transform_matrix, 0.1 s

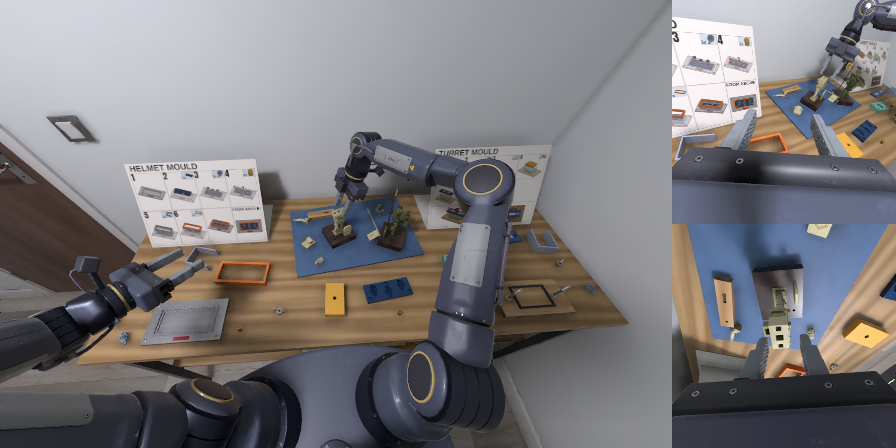R 576 -112 167, -10 30 -95, -94 -34 -1, 39. L 379 282 266, 73 -61 -32, -59 -79 15, 68. Base. Camera 48 -11 743, 62 -10 -78, -15 -99 0
right matrix: 0.326 -0.940 -0.098 0.576 -0.890 -0.340 0.305 -0.112 -0.320 -0.012 -0.947 0.167; gripper: 0.039
left matrix: 0.347 -0.592 0.727 0.379 -0.082 -0.791 -0.606 0.282 0.934 0.151 -0.323 0.266; gripper: 0.068
base: 0.000 0.000 0.000

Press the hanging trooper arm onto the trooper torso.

right matrix: 0.369 -0.929 -0.009 0.551 -0.896 -0.358 0.263 -0.129 -0.248 -0.089 -0.965 0.178
left matrix: 0.337 -0.653 0.678 0.418 -0.335 -0.756 -0.562 0.248 0.880 -0.038 -0.474 0.240; gripper: 0.028
